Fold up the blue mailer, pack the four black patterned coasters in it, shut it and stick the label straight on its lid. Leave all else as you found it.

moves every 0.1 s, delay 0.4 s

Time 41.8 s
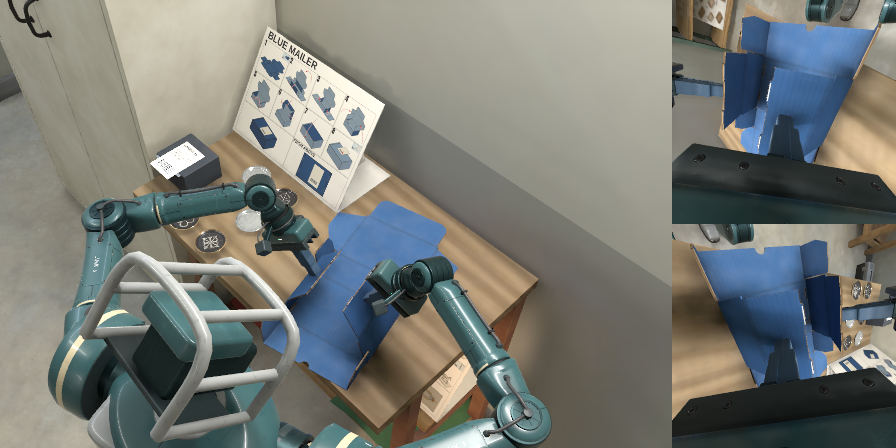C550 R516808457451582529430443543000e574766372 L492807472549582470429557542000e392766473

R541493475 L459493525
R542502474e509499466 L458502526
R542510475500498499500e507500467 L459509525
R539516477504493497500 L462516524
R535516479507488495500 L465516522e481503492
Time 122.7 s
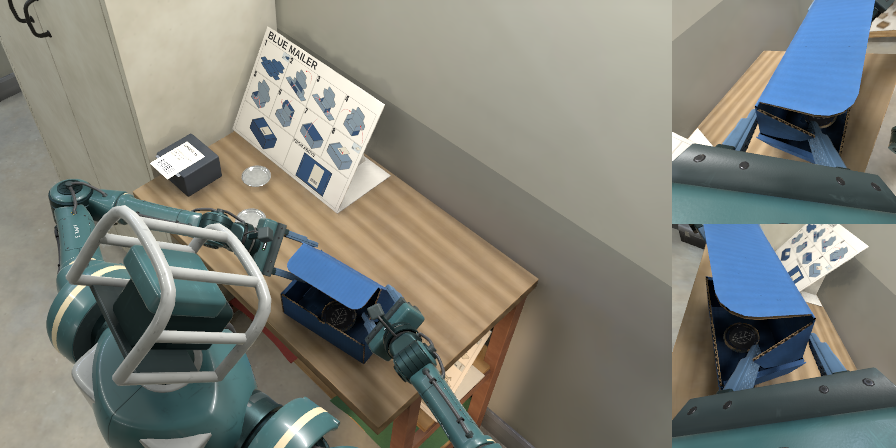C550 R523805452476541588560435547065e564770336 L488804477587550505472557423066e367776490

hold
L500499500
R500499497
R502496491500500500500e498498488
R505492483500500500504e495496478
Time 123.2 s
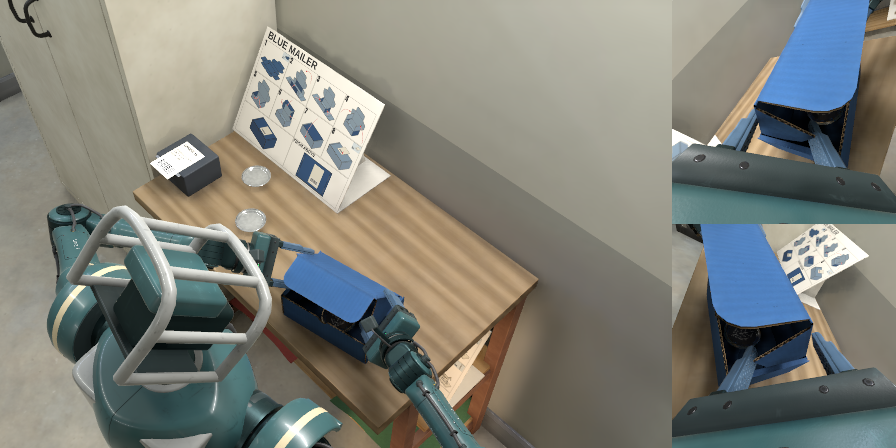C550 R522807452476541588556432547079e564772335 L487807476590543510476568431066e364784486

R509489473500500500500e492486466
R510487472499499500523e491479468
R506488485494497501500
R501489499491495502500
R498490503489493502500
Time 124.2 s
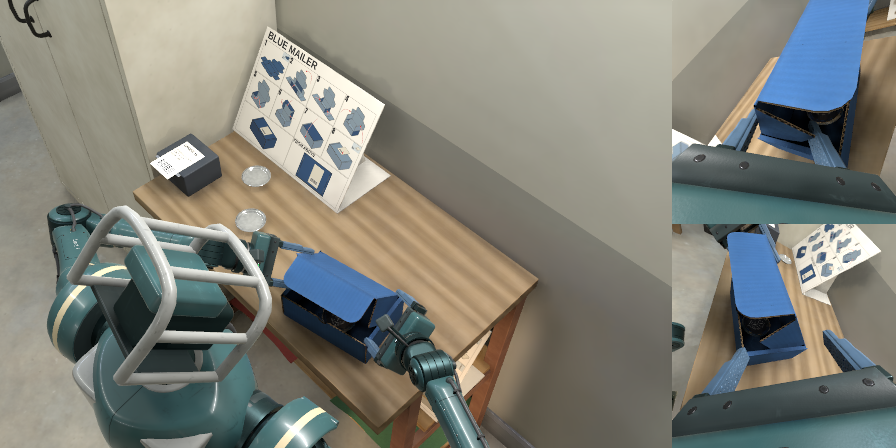C550 R525798441468554578552441562104e562763324 L487807476590543510476568431066e364784486

R497485501484491503500
R496487502484491503500
R491491505484491504500
R482495510484492505500
R474498515484493506500e497490546
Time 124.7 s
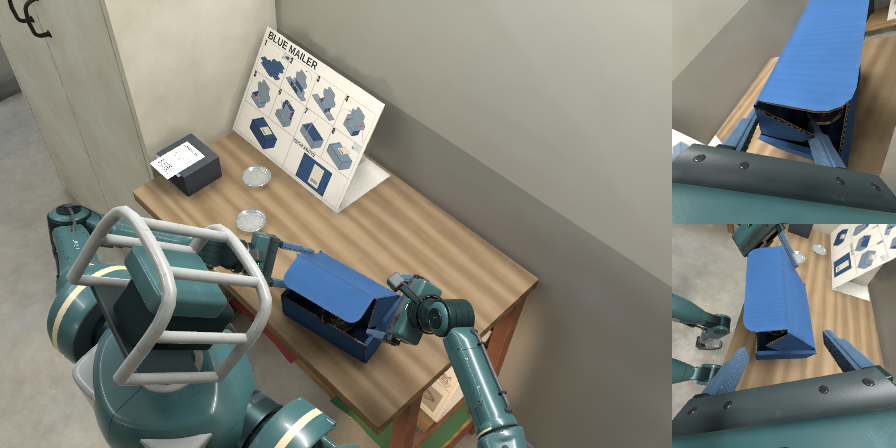C550 R524789441452571552542467584104e565758338 L487807476590543510476568431066e364784486

R467503519484494506500
R467506519486495506500
R473506515489496505500
R482503509493497503500 L500500500
R492501504497499501500
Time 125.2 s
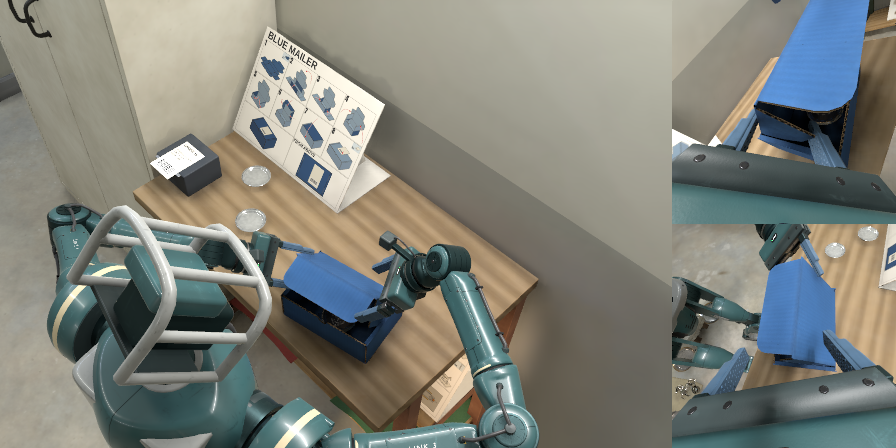C550 R513786448438577517528502596104e564752366 L487807476590543510476568431066e364784486

hold
hold
R498515502
R495528503501501500487
R496524503506500496500
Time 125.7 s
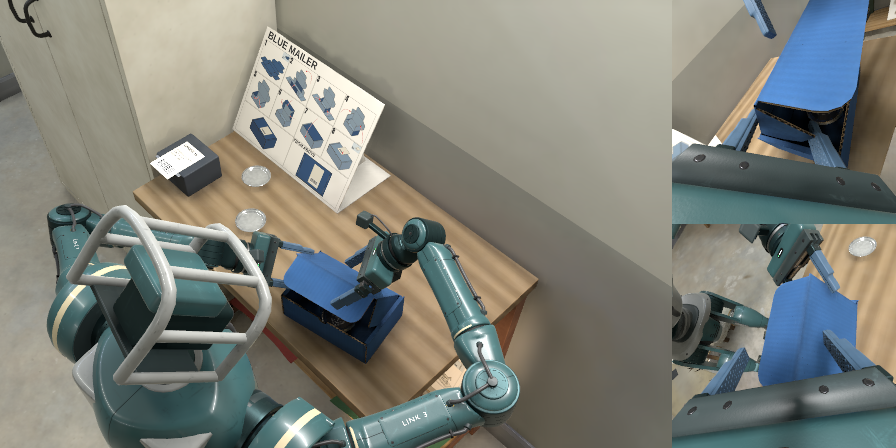C550 R504788452434575505523515596104e561752377 L487807476590543510476568431066e364784486

R499513504512500492471e503498491
R501507506512500492500e502495493
R502505508509500493460e501496496
R502502508508501494461 L500499499500501499500
R502501507508501495490
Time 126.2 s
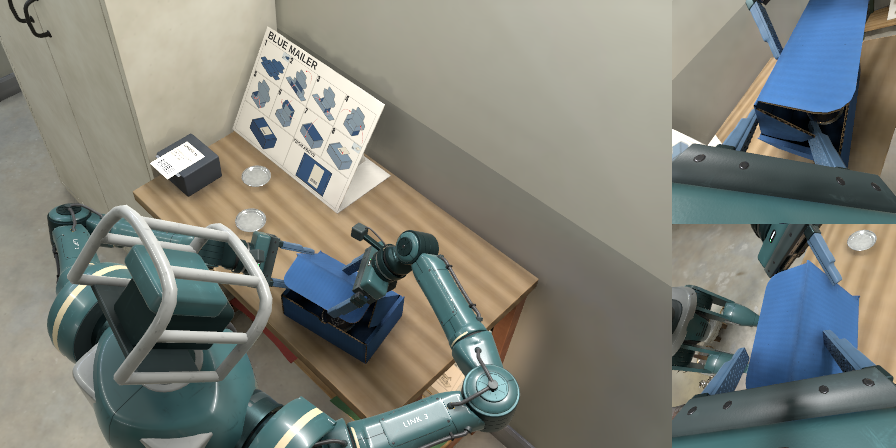C550 R503797453437577510524507597104e562756377 L487807476590543510476568431066e364784486

R502502506507500495469
R502502506506500496500 L501500499500501499514
L501500500500500499512
hold
L500500500
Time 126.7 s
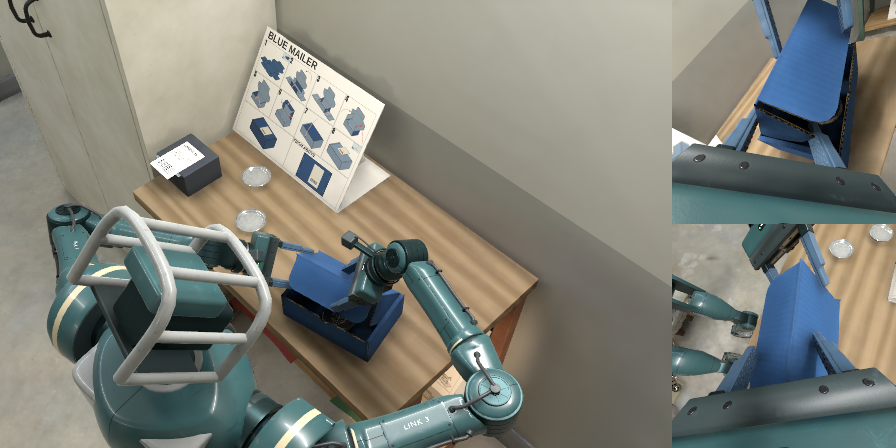C550 R504799457447581524524488596082e562754374 L487807476590542510476568431066e364784486

L498499500
L490495499
R499502499501500499500 L481491498e479492491
R498507496505500496500 L472487497e470486486
R496512494510500492497 L465485499e463477481
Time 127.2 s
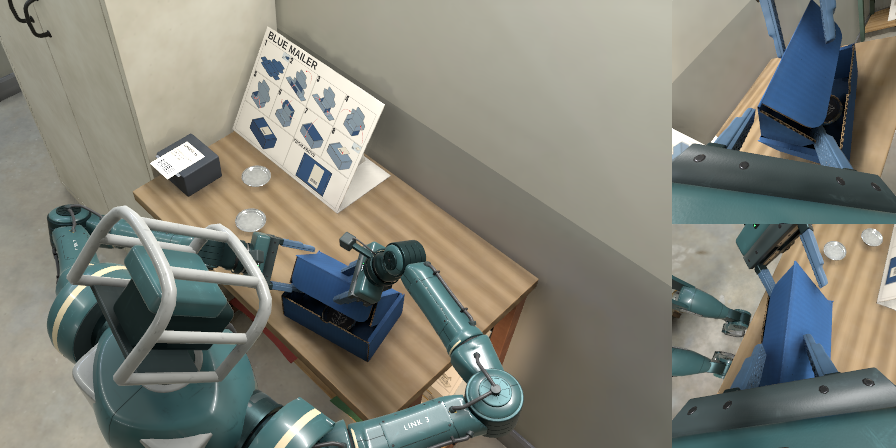C550 R504799458449581528524483596054e563754374 L487807476590542510476568431078e364785486

R495517492512500490508 L462482510500501500500
R495517493512500491500 L463482520501502501460
R495515494509499494514 L472485519505504502460
R496514494505499496518 L482492513508506503460
R497512493500500500500 L490497507511509504466
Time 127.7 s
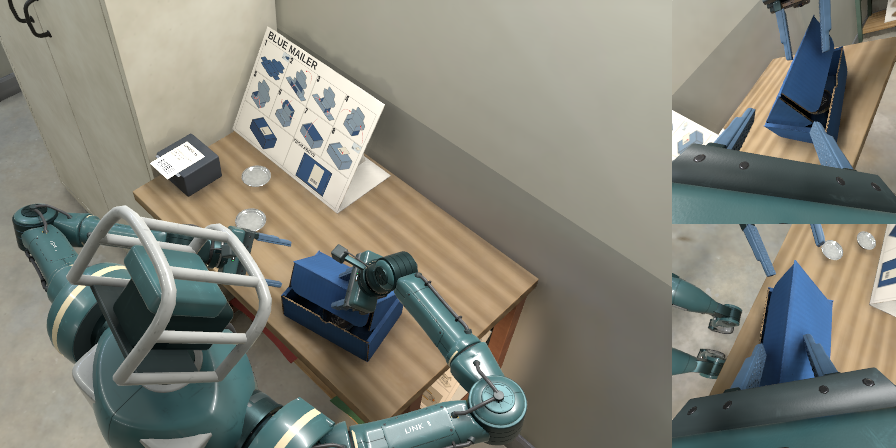C550 R503802457456582537522470593052e563754371 L473800475590542510476568431078e351778480

R497510490495500504508 L495499503513511505500
R495511488491500506500 L496500502514512506500
R495512489488500508500 L496501502514512506500
R495513492488499508500 L495501501514511505500
R496513494490499507500 L495501501514511505500
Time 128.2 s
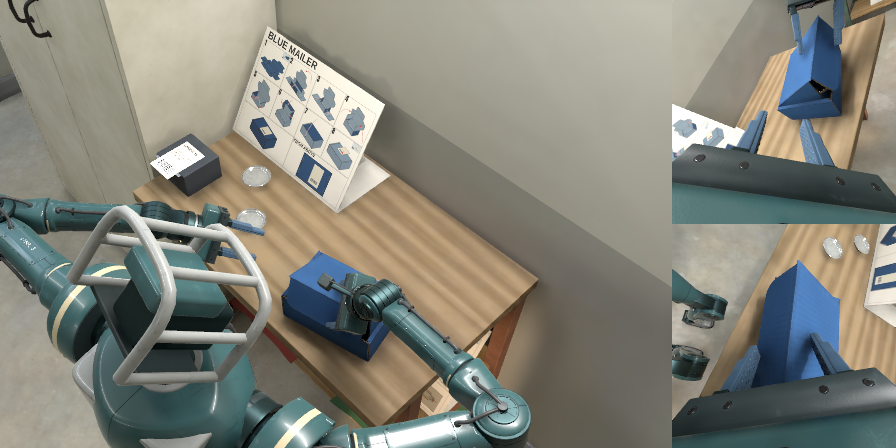C550 R500810452460580544520461590079e565756366 L461795483588546505463576447037e338760470

R497512497494500504500e499503505 L495501502514511506500e500501500
R499512499 L496500502513512506500
R500512500499500500503 L496501502513512505500
R500513500 L495502503514511505500
R501513500 L495501503514511506500
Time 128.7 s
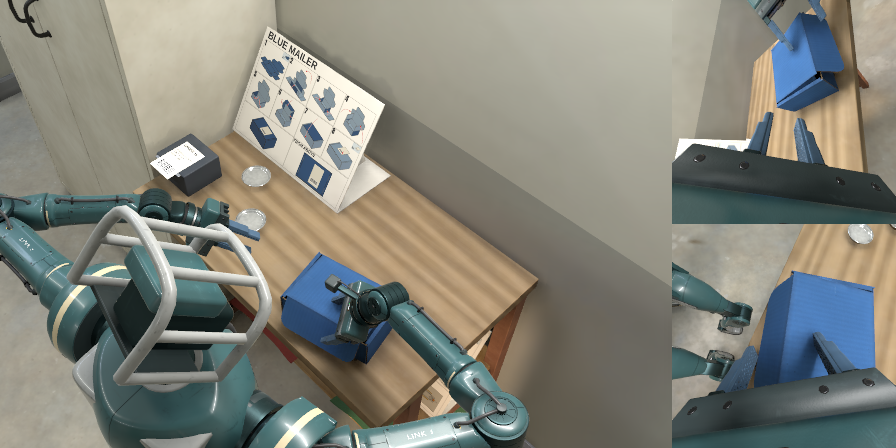C550 R498816448450581530524480595078e564760368 L458795483583555499446581478030e338760471

R501510500 L496501504513511506500
R501498500 L496502504513511506500
R503486499496499499460 L496501504513511505500
R511477498499496495460 L495500503513511505500
R519477495501492491460 L495500502514511506500
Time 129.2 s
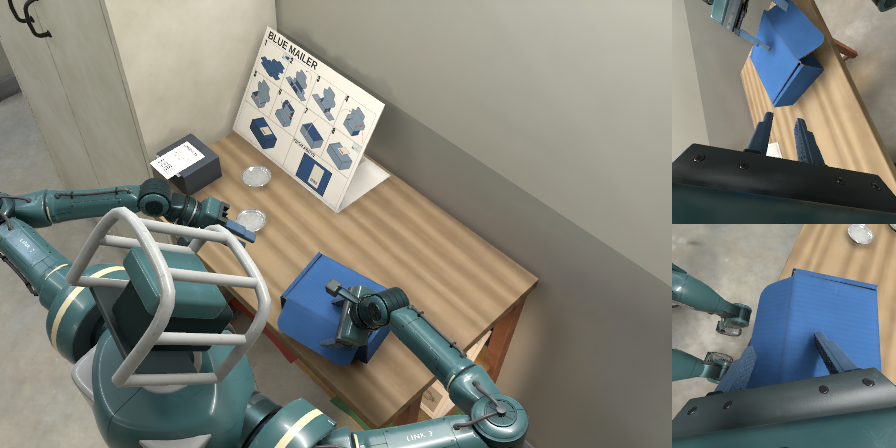C550 R498817448450580532523477594081e565760367 L455795484577564497437576512030e340761472

R525484494502489489460 L495501503514511506500
R528490494503488488464 L495501503513511505500
R530491494504488487500 L495500503513511505500
R530492494504488487500e500490491 L495500503514511506500
R530492494503487487500e500489491 L495501503514512506500
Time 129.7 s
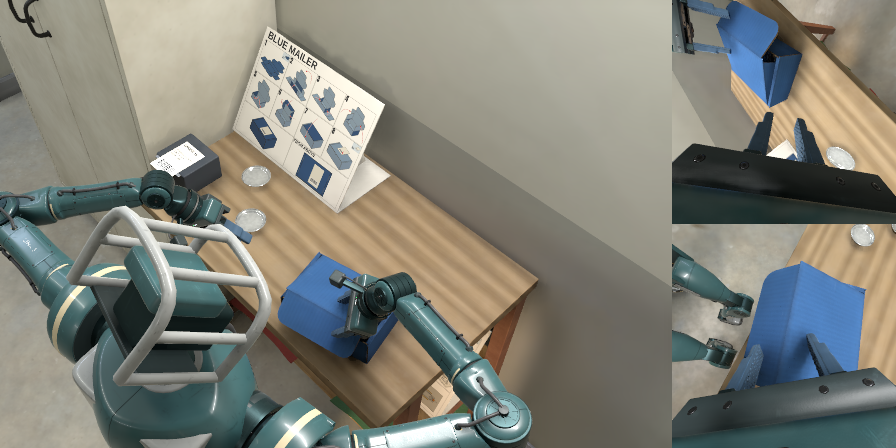C550 R506808446457586527510475596053e565755365 L452796486569573499435562545030e341763474

R530492494503487487500 L495501503513512505500
R530492494504488487500 L495501503513511505500
R530492494504488488500 L495500503514511506500
R530491494504488487500 L495500504514511506500
R529491494503488487500 L495500504514511505500
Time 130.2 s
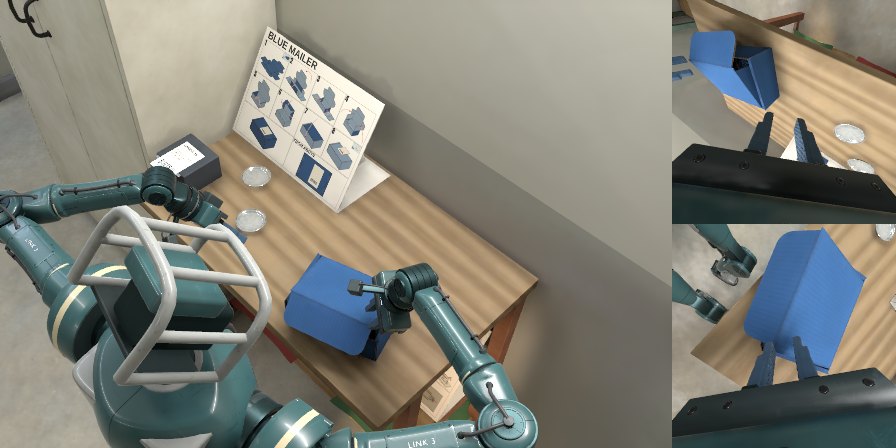C550 R521804443470592524483470594026e565751360 L450796488562579503442543570030e342763475

R529492494503488487500 L495500504513511505500
R529492495504488488500 L495500504513511506500
R528492495503488489500 L496500504514511506500
R524492496503490489500 L496500503514511505500
R518494497503493492500e499496491 L495500503513511505500
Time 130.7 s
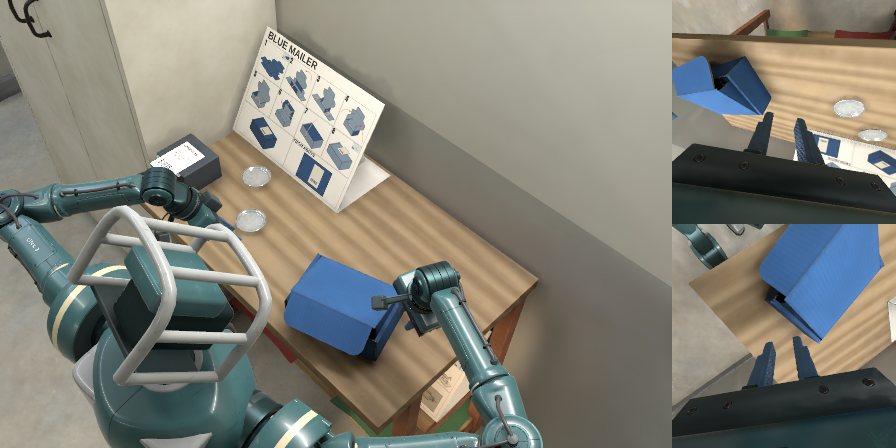C550 R539799439489596527452471583026e566749352 L447796490555583512459514590030e343764476

R512497498501495495500 L495500503512510505500
R507498499500498497500 L497500503509507504500
L498500502506505502500
L499499501503503501500
hold
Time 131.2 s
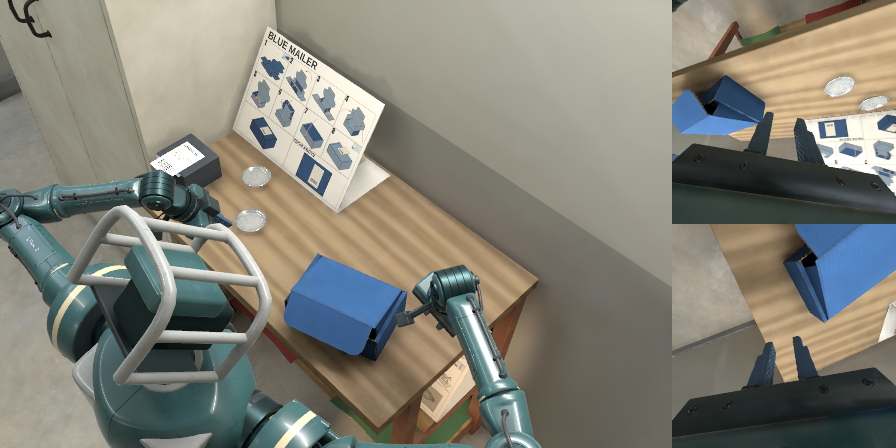C550 R550795437499595531435476572026e565749347 L444796492550584522477489597030e343764476

hold
hold
hold
hold
hold
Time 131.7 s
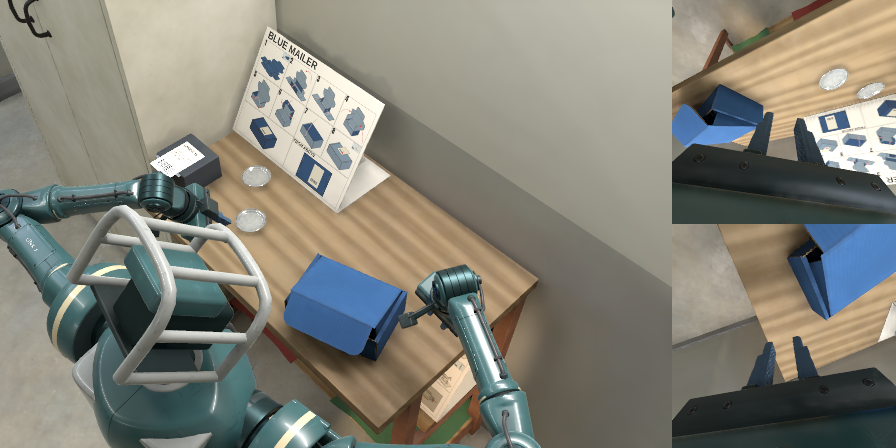C550 R552795437500595531434477571026e565748347 L444795492549584525484481597030e343763476

L500501499
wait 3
R500498500 L500497500
R500492500e500492499 L500491500e501491501
R500483500e500483499 L501483500e501483501
R500477500e500479499 L500477500e501479501
R500476500e500480500 L500476500e501481501
R500479500e500481500 L500479500e500482500
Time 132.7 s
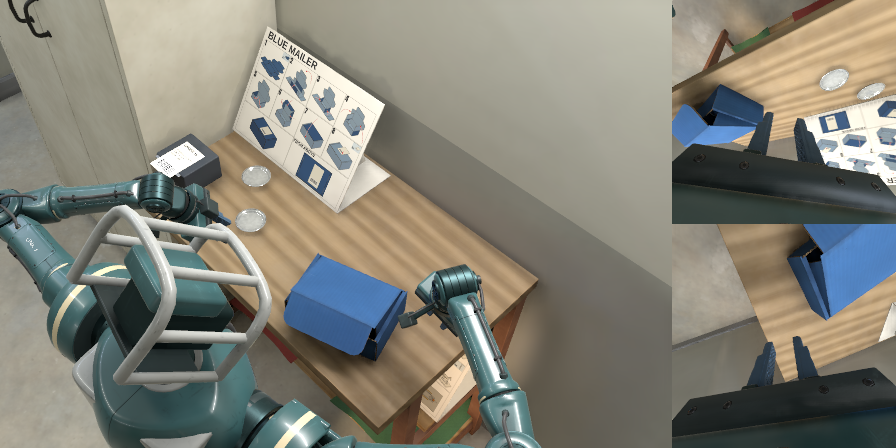C550 R551795437500595530434477571026e565748347 L444795492549584525484481597030e343763476

R500484500e500482499 L500485500e499481499
R500492500e500486499 L500491500e498484498
hold
R500500500 L500501500
hold
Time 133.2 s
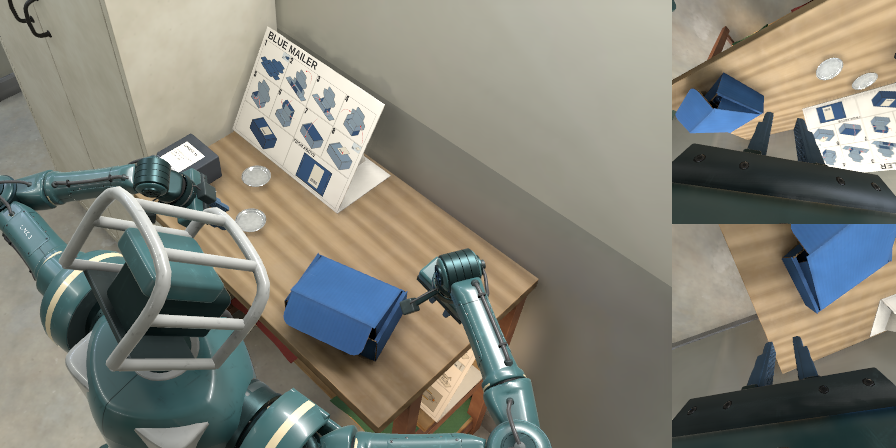C550 R551782437500595531434477571026e565736347 L444783492549584525484481597030e343751476

hold
hold
B494498501
B480495504
B465493507
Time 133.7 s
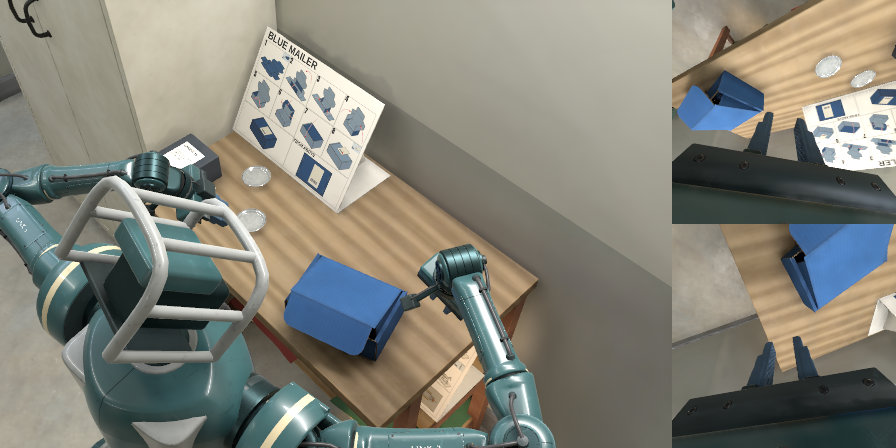C550 R551781437500595530434477571026e565734347 L444782492549584525484481597030e343749476

B456491509
B456490509
B465492507
B480496504
hold
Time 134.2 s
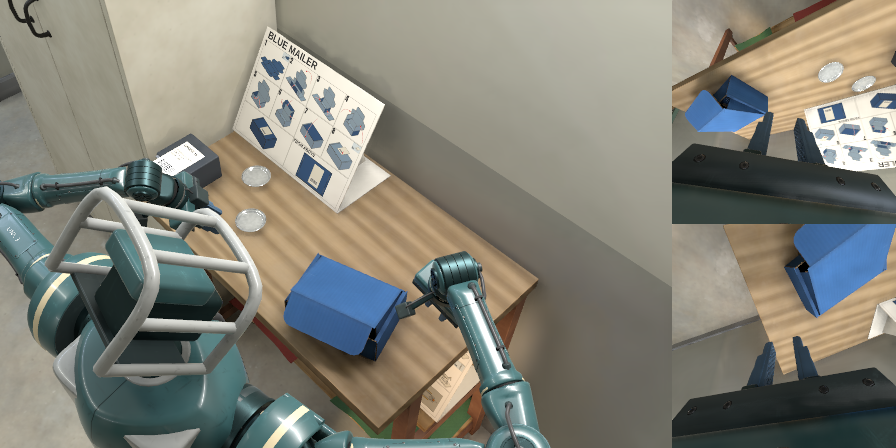C550 R548781431500595530433477571026e562734341 L439782485548584525483481597030e339749467

hold
hold
hold
hold
hold
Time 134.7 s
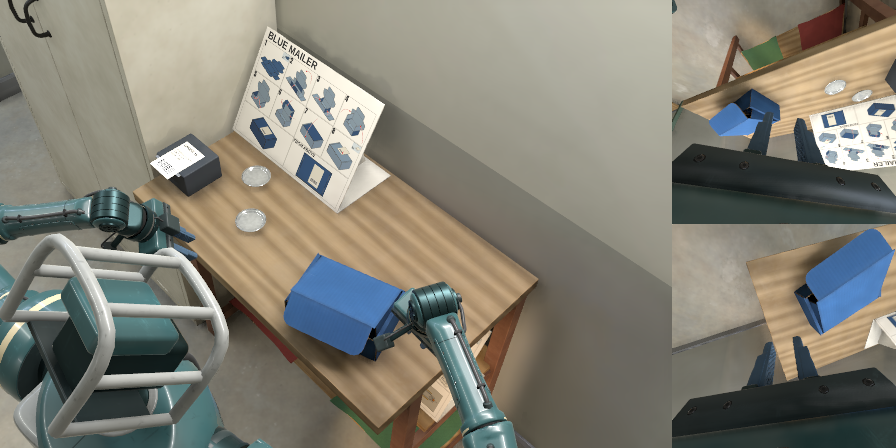C550 R539781419499595531431477569026e556734329 L430782470548584527481481596030e330749451

R499507500498504507474 L503502500497497498540
R497514501497508513500 L506503499493493497540
R496516501496509515500 L509504499490491496540
R496516501496509515500 L511505499488489494540
R496515501496509516500 L511506499487488493536
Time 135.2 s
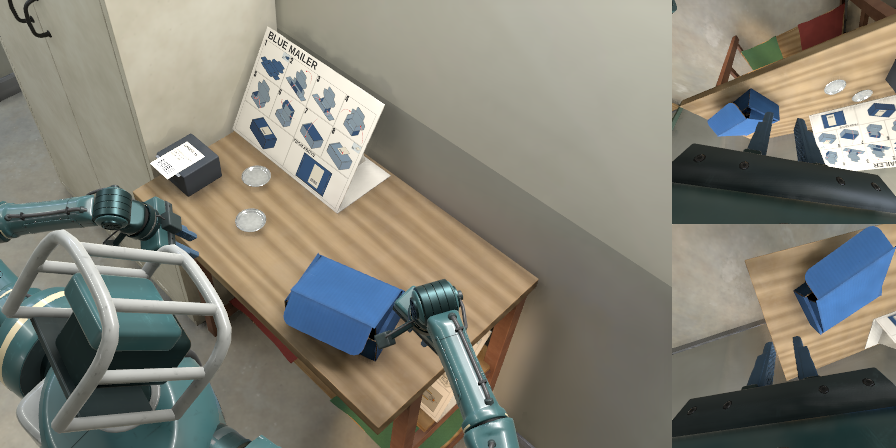C550 R540781420499595530431477569026e556734329 L430782471548584526481481596030e330749451

R496515501496509516500 L511505499487488494500
R496515502497509515500 L512505499487488494500
R497515502497509515500 L512506499487488494500
R497515501496510515500 L511505499487488493500
R497515502496510515500 L511504500487488493500
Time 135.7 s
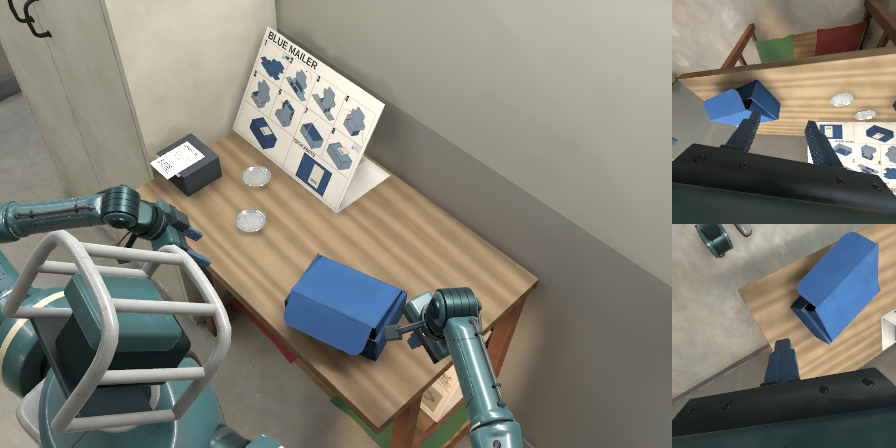C550 R537790420475594525454466582000e557740331 L436784470552583519460504592071e334753455

R496515502496509515500 L512505499487489494500
R496514502496509515500 L512505499487489494500
R497514502496509515500 L512505500487488494500
R497514502497509515500 L511505500487488494500
R497514502497509515500e500509502 L511505500487488493500
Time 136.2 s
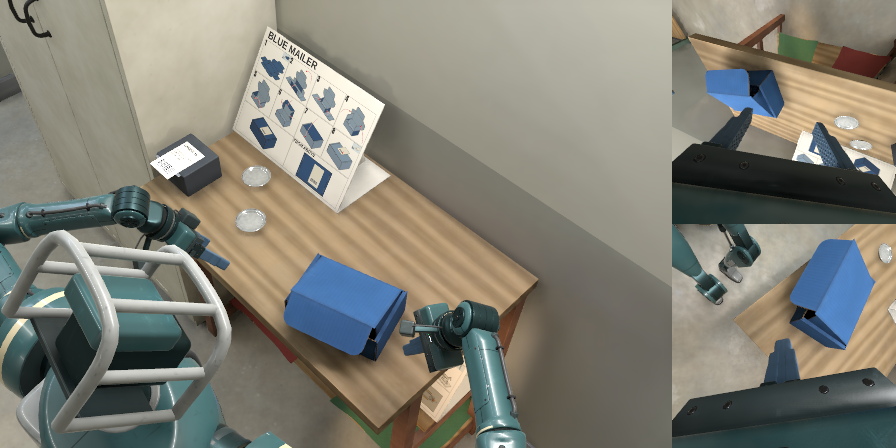C550 R535798421456586525478463590000e557745332 L442787470558581512444529578084e336755456

R498514502496509515500 L512504499487488493500e502504501
R498513503496509515500 L512504499487488494500
R498514502497509515500 L512504500487488494500
R498514502496509515500 L512505500487488494500
R498513503496509516500 L511505500488488493500
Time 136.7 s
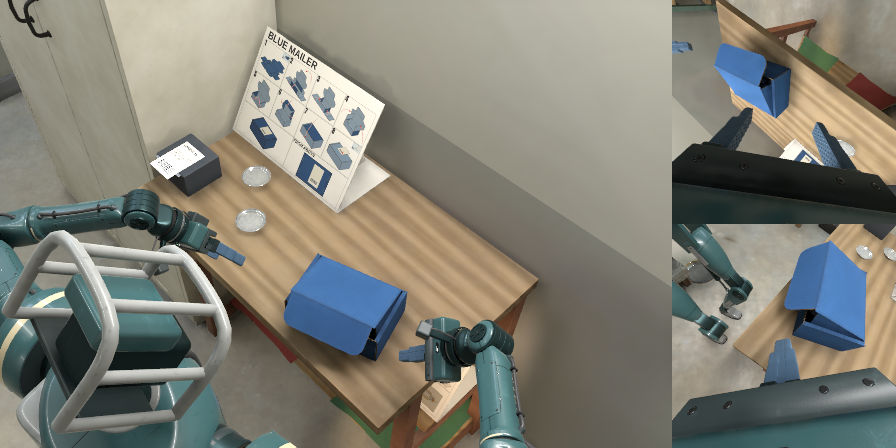C550 R533807422435571529508468595000e557752333 L449790470566575506433555550084e339759458

R497513504497509515500e496523499 L511505500488488493500
R495513504497509514500e495527497 L512504500487489494500
R489516507497508512500e494526500 L512504501487489494500
R481519512497506509500e492528504 L511505501487488494500
R469517517e490529507 L511504501487488494500
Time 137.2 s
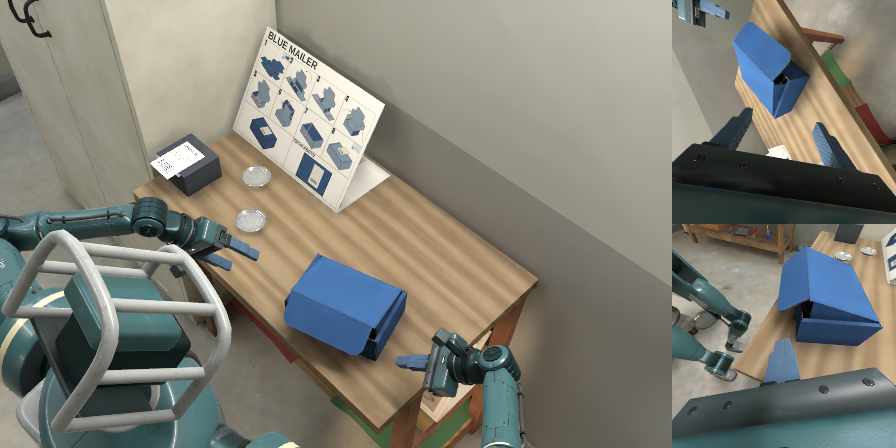C550 R532814423423552536532482593000e556762334 L455793470574567505433572518084e341763458

R462514521500501501500e492521512 L511504501487488494500
R464507520 L511504500487488493500
R471501515500500500500 L511505500487488493500
R484496508 L511504501487488494500
R495491503 L511504501487488494500
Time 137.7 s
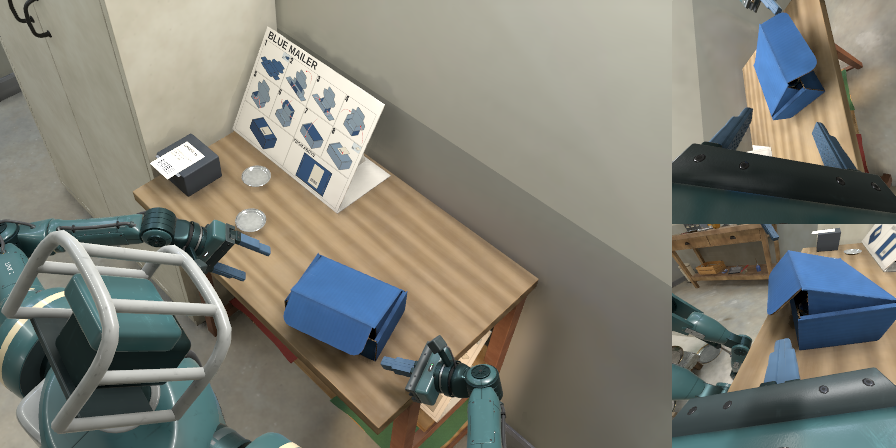C550 R523822429419541543543492590000e552774336 L461795470579561506440579487084e343767459

R501483501 L511504501487488494500
R501477501 L511505501488488494500
R502473503 L510504502489489494500
R503472506 L509504501489490495500
R504472508 L507503501492492496500
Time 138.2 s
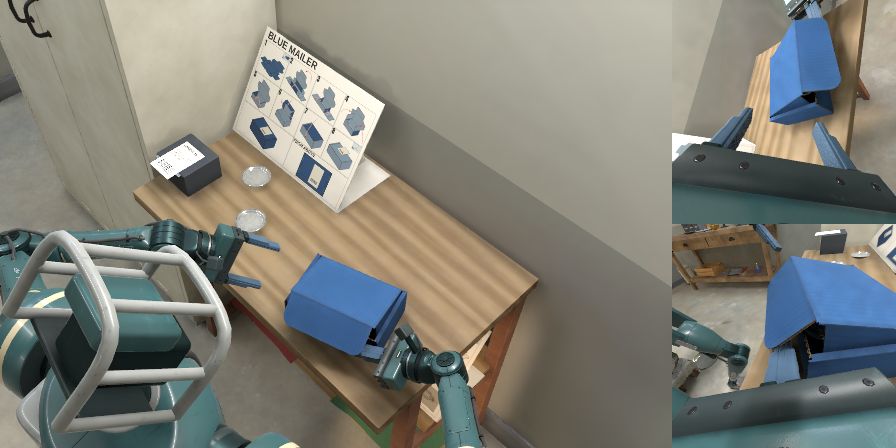C550 R510821435419541543544492590000e551775340 L468798470585552512459578452084e348776458

R504473509e503487507 L504502501495495497500
R505476510e502488509
R505480510e501491509
R504486508 L500500499500500500500
R503491506
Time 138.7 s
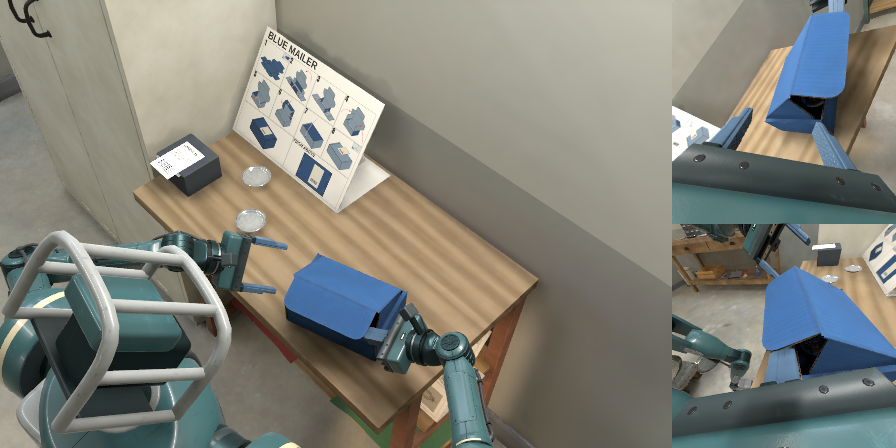C550 R512808438420541543544492590000e553771340 L473800471586547518475570433084e351783456

L500500500
hold
R500500500
hold
hold
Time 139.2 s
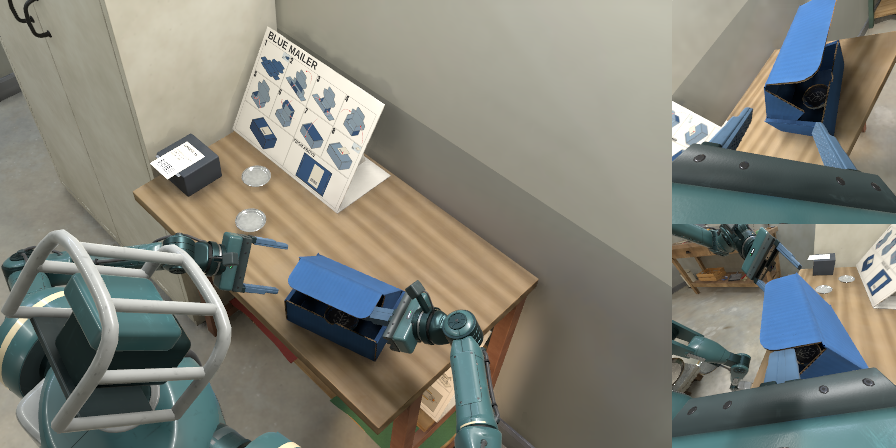C550 R514798443419541543544492590000e554766345 L473800471587546518478569431084e351784456

hold
hold
L501500501
hold
L500500500
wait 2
L516506504498500501500
L530511508496500502500e533512510
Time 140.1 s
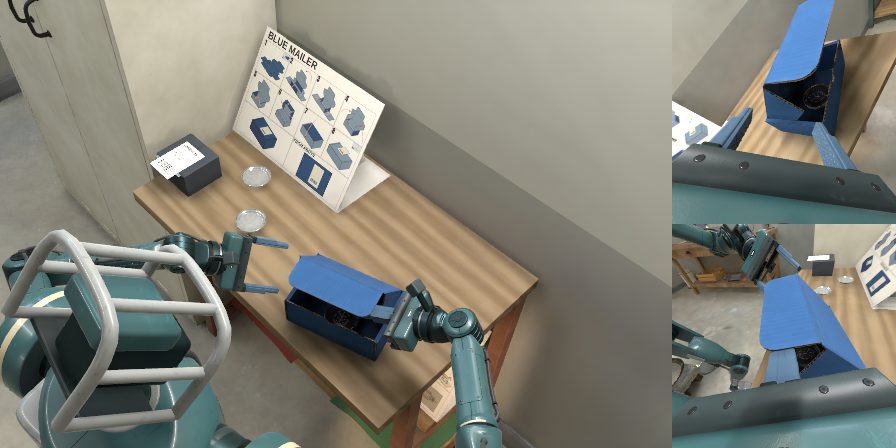C550 R514798443419541543544492590000e554766345 L473800471587546518478569431084e352784456

L531513508497501502500
L524512505499500501497
L515508502
L507504501
L503502501
hold
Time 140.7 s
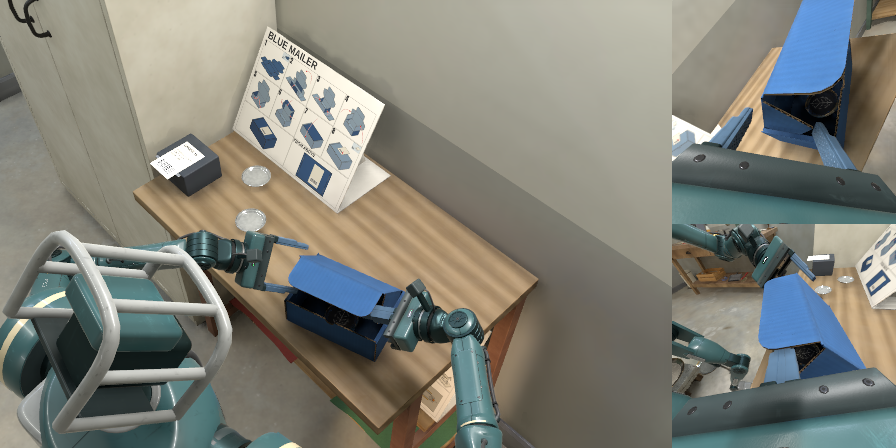C550 R514798443419541543544492590000e554766345 L486805474586549516476566429081e365789459

L500500500
L500499500500500500483
hold
hold
hold
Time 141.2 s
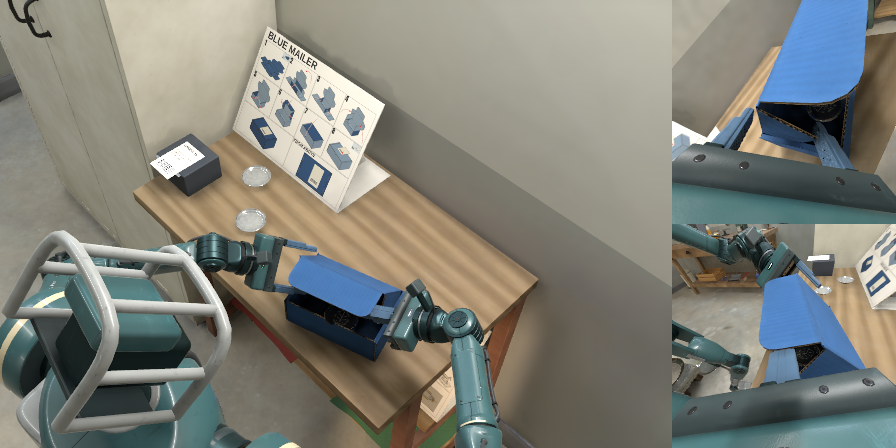C550 R514798443420541543544492590000e554766345 L488806475586549516476566429081e367791459

R501500499 L500500500500500500492
R506501497 L500500500500500499500
R513501493 L500500500499500498500
R523498487 L500500500499499499504
R530493484500500500540
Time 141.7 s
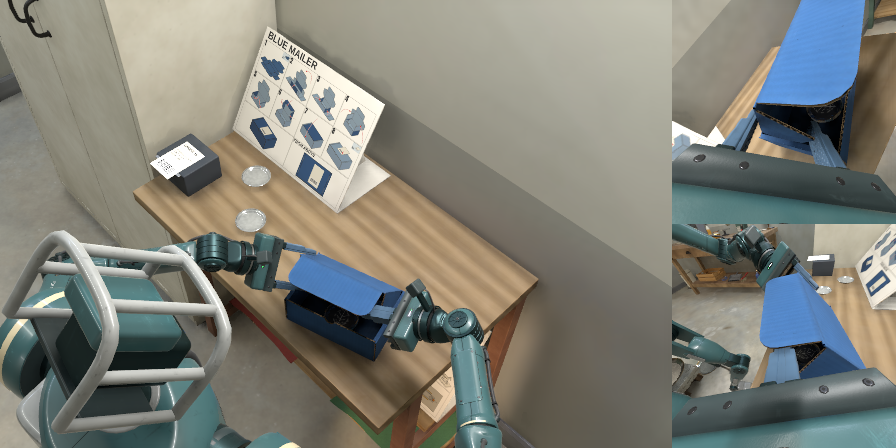C550 R514798443419541543544492590000e554766345 L488806475586549516476566429066e367791459

R529489486498499498540
R521486492496497496540 L500500500500500499500
R511484500493495494540e502480515 L500502499501499497500
R503483505491494493539 L500503498502499495500
R500482508491494492500
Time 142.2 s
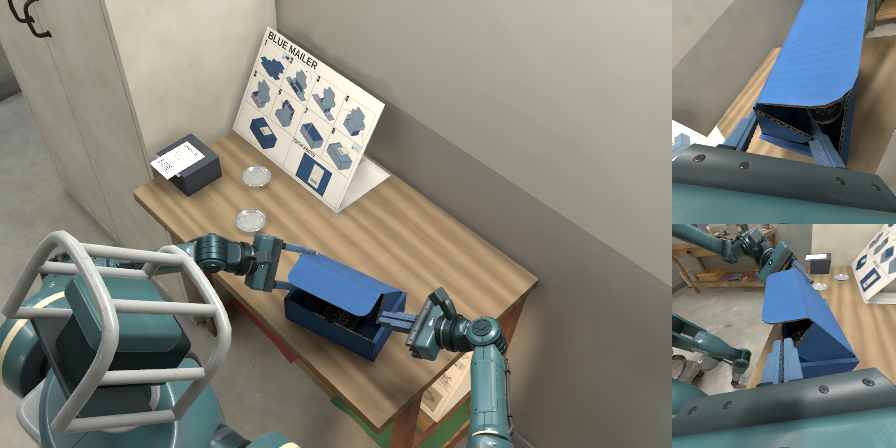C550 R526796437420541543544492590008e555766341 L488806475586548517477566428066e367791458

R499482508490494491500 L500500499500500499500
R498483508490494491500
R495486509490494492540
R487490512490493494500
R478495516490492497500
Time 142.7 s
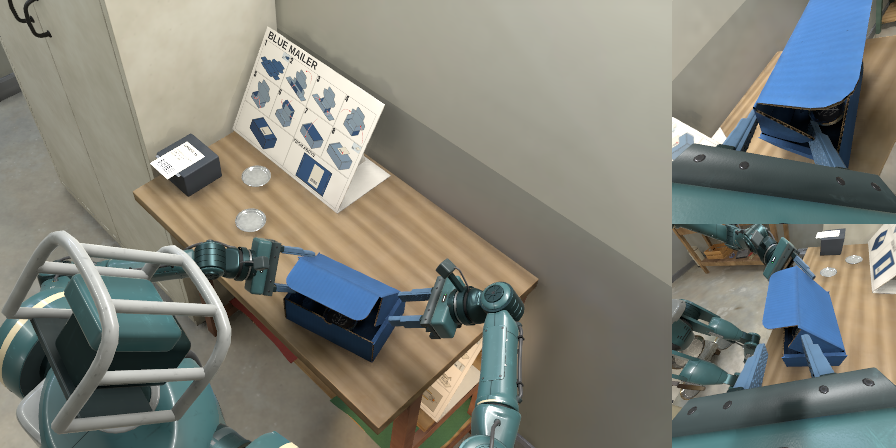C550 R530786439423559525533502594057e554754351 L488807474588543519482568430066e365794456

R472500518489491498500
R469503518489492499500
R468506518490493499500
R470511517492495500500
R477514513496497500500
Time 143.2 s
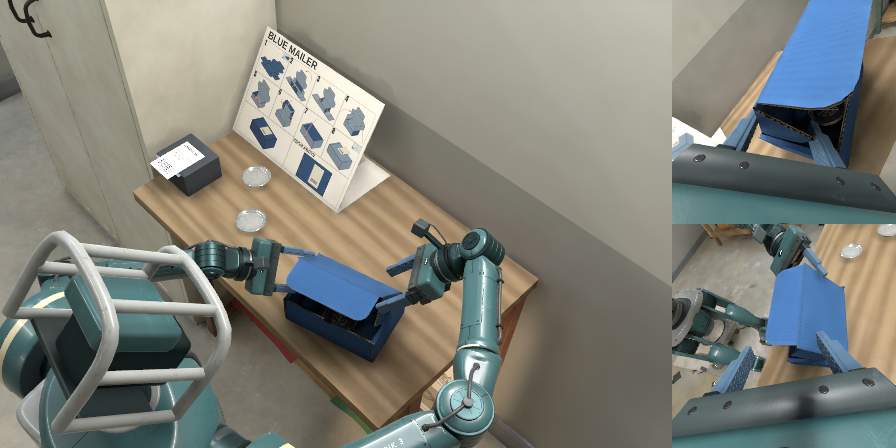C550 R521782446427569502520519596096e546747371 L488807474588543519481568429066e365794456

R485513508
R493508504
hold
Re501496499
hold
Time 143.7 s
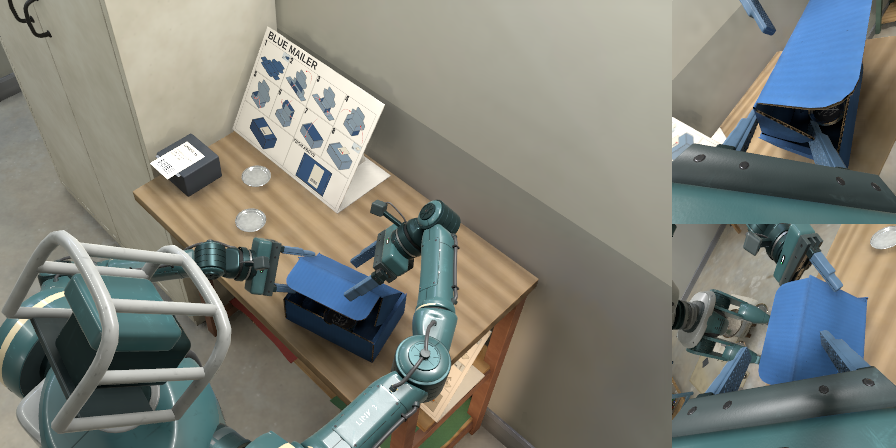C550 R507787454428568487512530595097e534749386 L488807474588543519481568429066e366794456

hold
R498511501500502500500
R497522502501504499491
R498521501506503496500
R499512501511501493487
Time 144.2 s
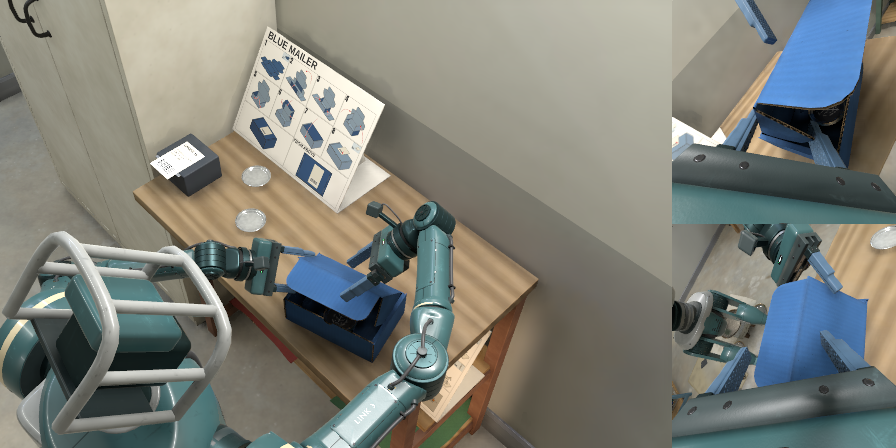C550 R507788454428568488512529595097e534748386 L488807474588543519481568429066e366794456

R499508502514500492500
R499507503514500492489
R501506504512500493500
R501505504510500494489
R501504505509500495500
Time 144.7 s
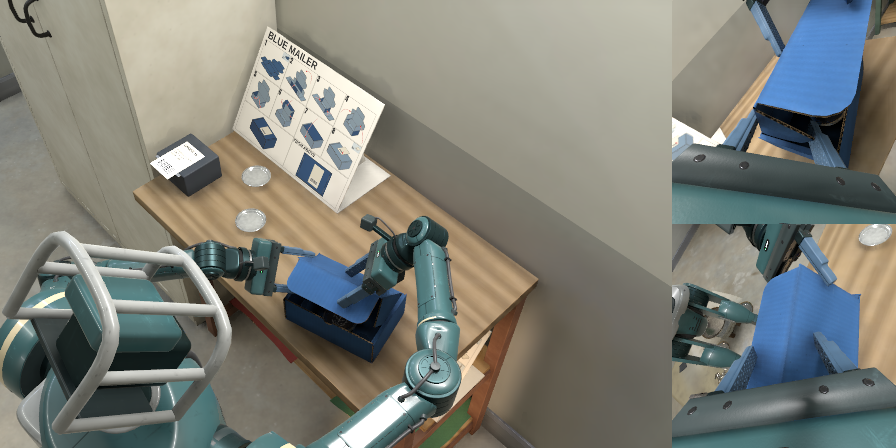C550 R505796455434575501517514598079e541751379 L488807474588543519481568430066e365794456

R500504504509500495490
R500503505509500494500
R500503504508500494500e504496494
R500502503506500497500e503497496
R500502501
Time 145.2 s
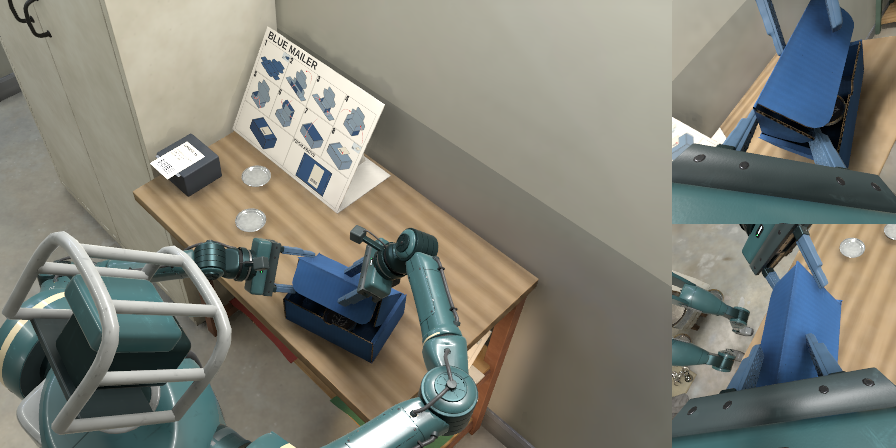C550 R506798457442580516518494598057e544751374 L488807474588543519481569430066e365794456

hold
hold
L501500499499500500514
L501500499499500500512
hold
